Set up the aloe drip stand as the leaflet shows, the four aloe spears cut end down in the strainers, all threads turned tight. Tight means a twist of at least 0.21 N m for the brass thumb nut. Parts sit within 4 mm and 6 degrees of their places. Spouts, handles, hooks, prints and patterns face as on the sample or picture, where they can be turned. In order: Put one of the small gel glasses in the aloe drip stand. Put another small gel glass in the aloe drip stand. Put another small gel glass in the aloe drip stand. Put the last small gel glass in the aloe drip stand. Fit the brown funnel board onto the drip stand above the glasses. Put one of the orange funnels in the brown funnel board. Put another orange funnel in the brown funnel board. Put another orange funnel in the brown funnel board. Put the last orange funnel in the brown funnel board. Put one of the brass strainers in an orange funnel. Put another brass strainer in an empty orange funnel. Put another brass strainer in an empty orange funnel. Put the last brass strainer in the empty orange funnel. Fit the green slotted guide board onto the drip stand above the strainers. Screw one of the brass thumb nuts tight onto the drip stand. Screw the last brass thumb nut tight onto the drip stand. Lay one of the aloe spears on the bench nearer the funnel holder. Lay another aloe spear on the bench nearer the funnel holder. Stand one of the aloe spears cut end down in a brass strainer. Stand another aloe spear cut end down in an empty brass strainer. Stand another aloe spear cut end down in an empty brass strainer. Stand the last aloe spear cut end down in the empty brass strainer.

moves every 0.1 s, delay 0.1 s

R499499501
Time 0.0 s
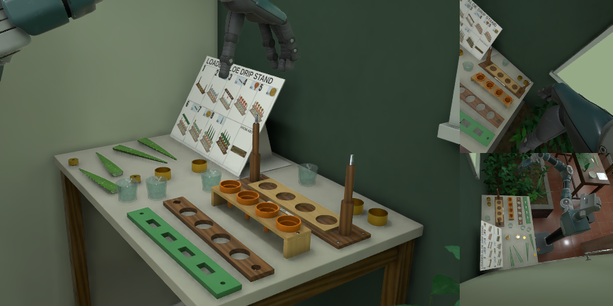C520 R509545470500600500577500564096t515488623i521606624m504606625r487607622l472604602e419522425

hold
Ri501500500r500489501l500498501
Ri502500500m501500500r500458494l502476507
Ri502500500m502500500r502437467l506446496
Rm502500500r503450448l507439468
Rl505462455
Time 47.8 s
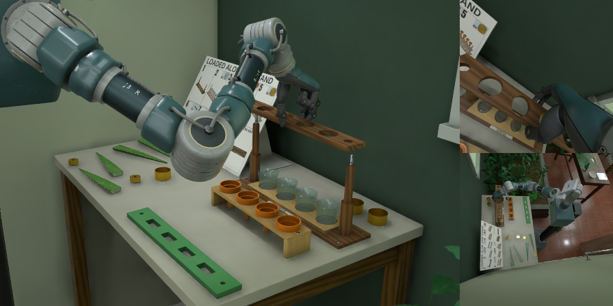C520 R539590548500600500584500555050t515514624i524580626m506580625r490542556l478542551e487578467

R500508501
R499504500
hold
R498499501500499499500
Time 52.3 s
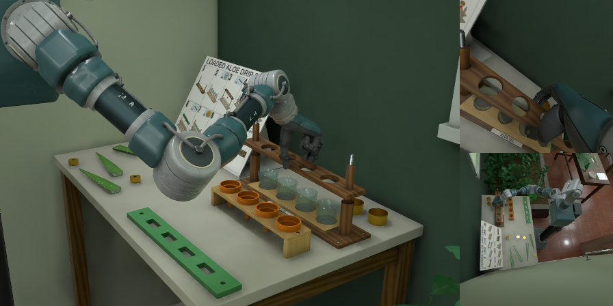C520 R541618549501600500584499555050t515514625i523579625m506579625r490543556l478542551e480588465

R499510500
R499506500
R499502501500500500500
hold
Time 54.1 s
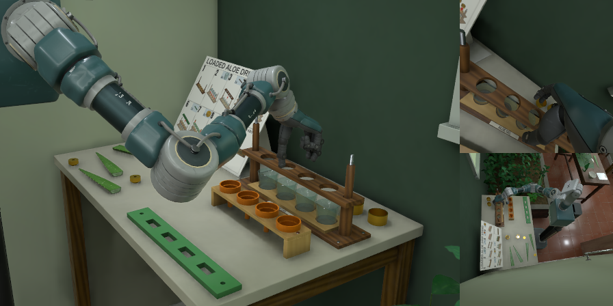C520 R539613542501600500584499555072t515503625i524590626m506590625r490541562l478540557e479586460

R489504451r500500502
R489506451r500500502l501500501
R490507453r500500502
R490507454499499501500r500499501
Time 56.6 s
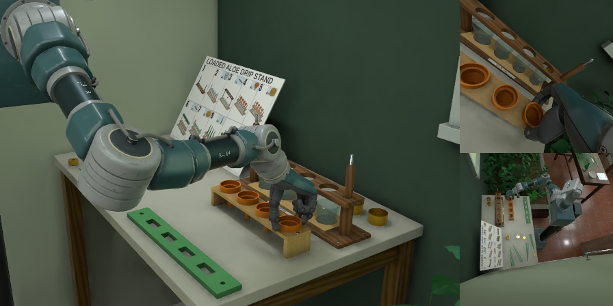C520 R532633502500600500583500555050t515512625i524576626m506578626r490540566l478539560e459572425

Rt501507499i500497499m500494499r500500498l500501498
Rt501511498i499494499m500492498r500500497l501500497
Rr500500497l501501497
R498498500t501511499i499493499m500491498r500500497l501501497
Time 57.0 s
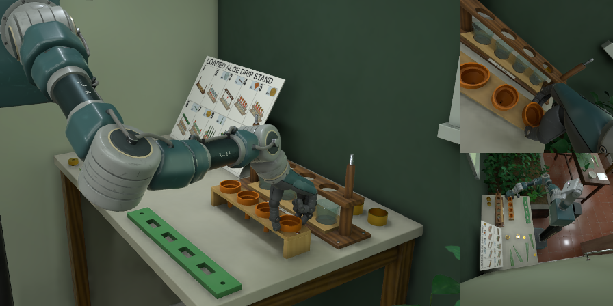C520 R532633502500600500583500555048t515514624i524576625m506578626r490540564l478539558e459572425

R498494500r500500497
R499489500r500500497l500500498
R499482500m500494498r500500497l500500498
R499477501
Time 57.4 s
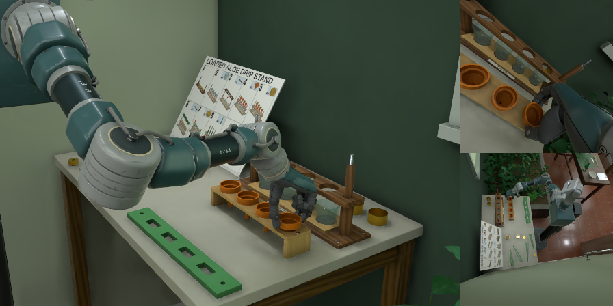C520 R532631502500600500583500555046t515514624i523575625m506576625r490540561l479540555e460570425

R500472502t501512499m500495499r500501497l500501498
R501469503500499500500
R506464508500495500500
R512461514500492500500r500501499l500501498
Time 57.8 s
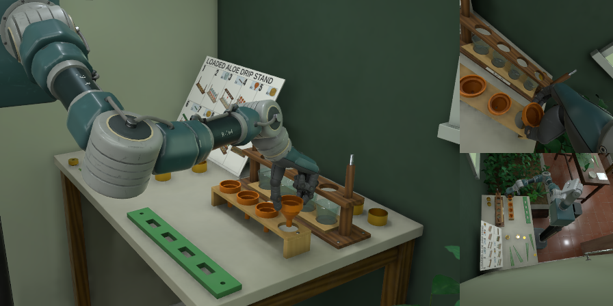C520 R532619503500600500583500556046t515514624i523575625m507576625r490541558l478541552e461565423

R520467521500488500500
R524476526500484500500
R526483528500483500500t500512499r500501499
R526487527500483500500
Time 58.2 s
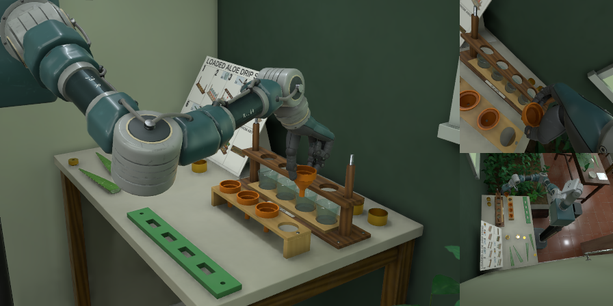C520 R540606511500600500572500570046t515514624i523575625m507576625r490542557l478542551e470569432

R525489527501483500500
R523492525501484499500
R518503520500488499500
R512513514500491499500
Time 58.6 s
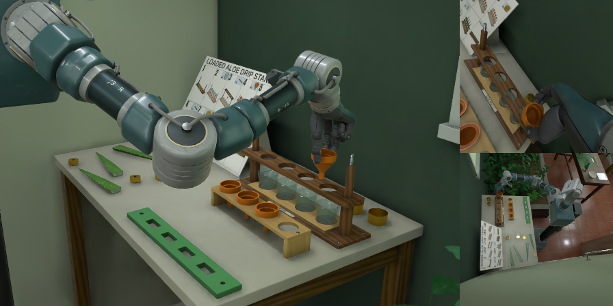C520 R552601522500600501552500585046t515514625i523575625m507576625r490542556l478542550e481573449

R505515507
R501511502500499500500
R499506500
hold
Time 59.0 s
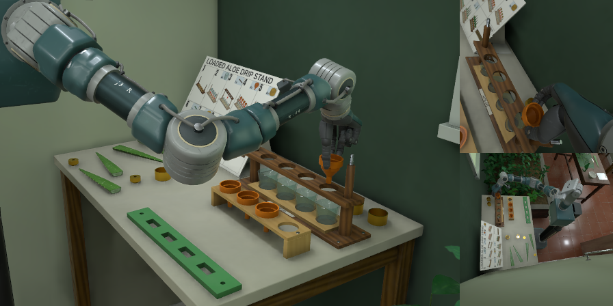C520 R556607526500600500545500589046t515514625i523575625m507576625r490542556l478542550e484575455

R498500501
hold
hold
hold
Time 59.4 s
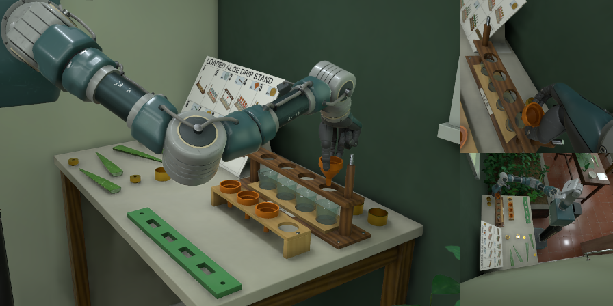C520 R556607526500600500545500589046t515514625i523575625m507576625r490542556l478542550e484575455

R498499500499500498500
R498501500
R498506500499500498500
R498511500499500498500t502512498r499501500
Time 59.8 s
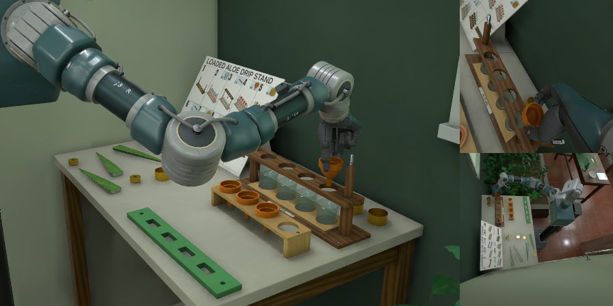C520 R556608526502600499545500589046t515514625i523575625m507576625r490542556l478542550e483575454

R498517501
R498521501
R499519501
R499515500
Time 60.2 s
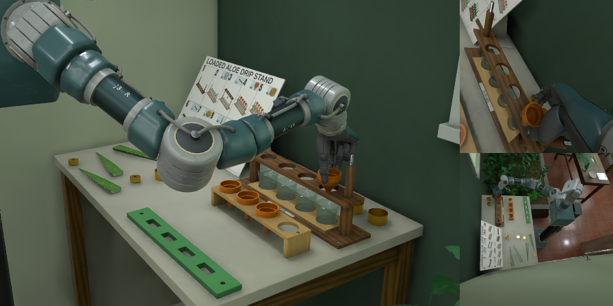C520 R556616526503600499545500589046t516514624i523575625m507576625r490543556l478542550e482578454

R498510500
R498506500
R499503500
hold
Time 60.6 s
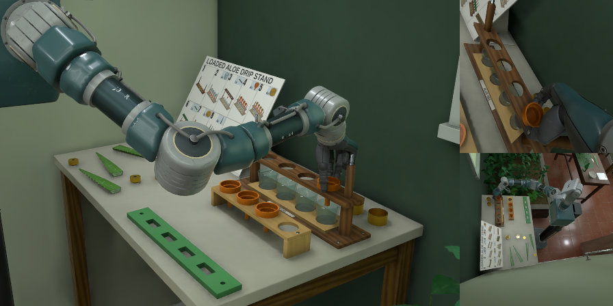C520 R556620526503600499545500589046t516514624i523575625m507576625r490543556l478542550e481579455

hold
R498500500t500506500i500497500m500497500
Rt500501500i500501500m500500501
Rt500499500m500501500
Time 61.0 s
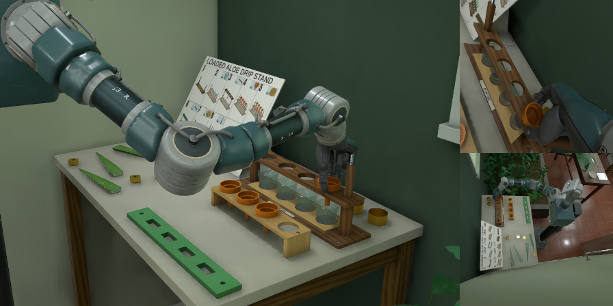C520 R556620526503600499545499589047t516514624i523575625m507576625r490543556l478542550e481580455

R499499500t500499500i500502500m500502500
R499494501t500498500i500502500m500503499
R498488501t500498500i500503500m500503500
R495480499t500493500i500509500m500509500r500498503l500499503
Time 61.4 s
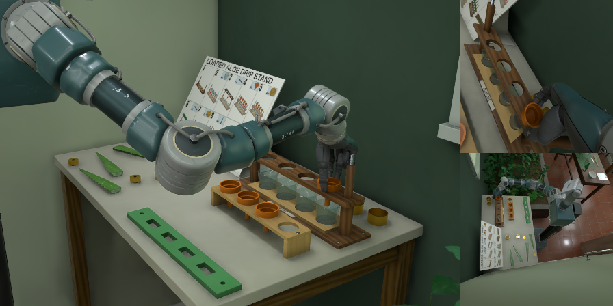C520 R556619526503600499545500589051t515511624i524578625m507578625r490543556l478542550e481579455

R489475498t500491500i500512500m500511500r501497504
R473481495t500494500r500498506l501498506
R459491491501500501500r500500504l501499503e483492467
R451499488501500502500r500500503l501498503
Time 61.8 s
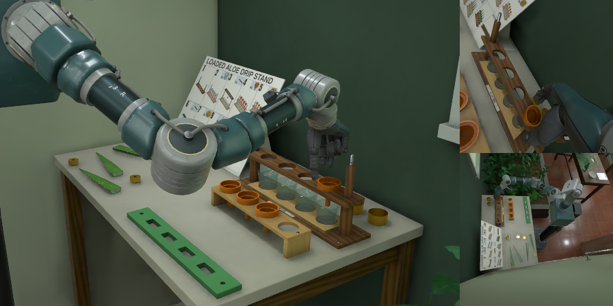C520 R548611524503600499545500589071t515504624i524589625m507589625r490540561l478540555e480577449

R450503488r500500502l501499503
R452512490500499502500r500500502
R458519491r500500502l500500502
R471525494r500500502
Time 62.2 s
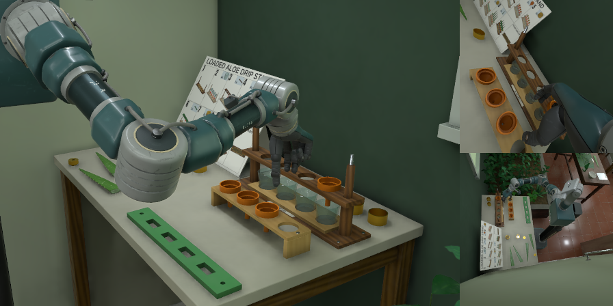C520 R527614519501600500545500590071t515503624i524590625m507590625r490540564l479539558e469572434

R484526497501500501500
R493521499
R497514500
R498507500
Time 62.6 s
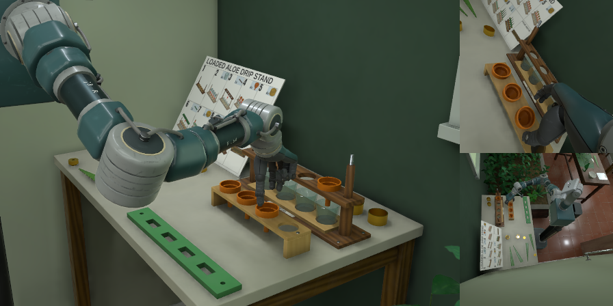C520 R522624518500600501544500590071t515503624i524590625m507590625r490540566l479539559e464572429

hold
hold
hold
R499503501t500506500i500494500m500495500
R499507502
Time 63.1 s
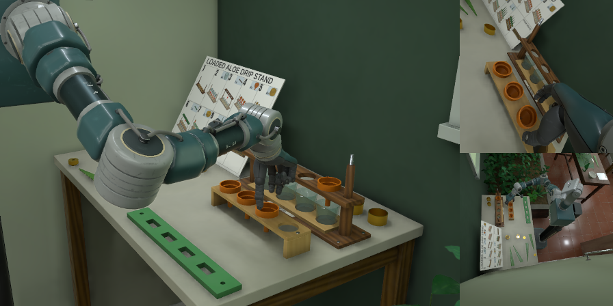C520 R521625518500600500544500590071t515503624i524590625m507590625r490540566l479539559e464573429

R498512502i500494500m500495500
R498514502t500505500i500494500m500495500
R499513501t500505500i500495500m500495500
R499509500t500505500i500495500m500495500
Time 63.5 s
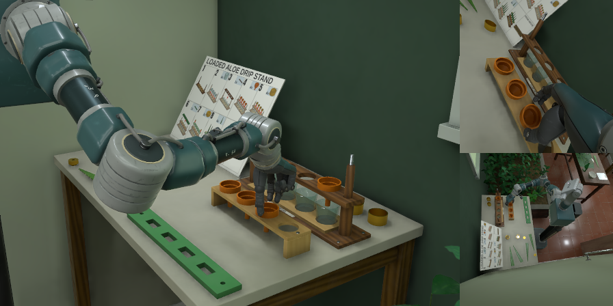C520 R521631518500600500544500590056t515511624i524581625m507583625r490540566l479539559e463575430

R499504500t500504500i500495500m500495500
Rt499504500i500495500m500495500
Rt499499500i500499500m500495500
Rt500499500i500501500m500495500
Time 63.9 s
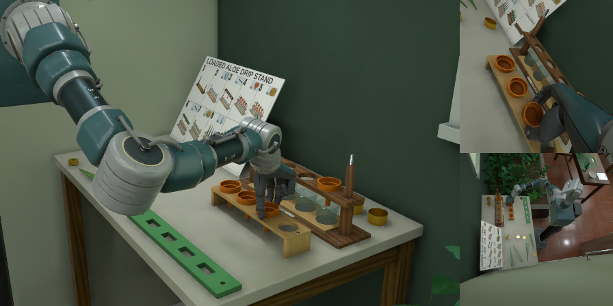C520 R521632518500600501544500590049t515513624i524577625m507578625r490540566l479539559e463576431

Rt500502500i500499500m500499500
Rt501508500i500497500m500499500r500500499
Rt501513499i499494500m500497499r500500497l501500498
Rt501513499m500495499
Rt500513498i499493499m500494498r500500497l501501497
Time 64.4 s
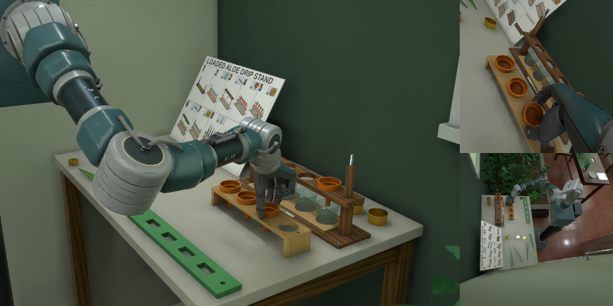C520 R522632518500600501544500590047t515514625i524577626m507576625r490540565l479539559e463576431

Rm500493499r500500497
R498499501l501500498
R498495501r500500497l500500498
R499488500
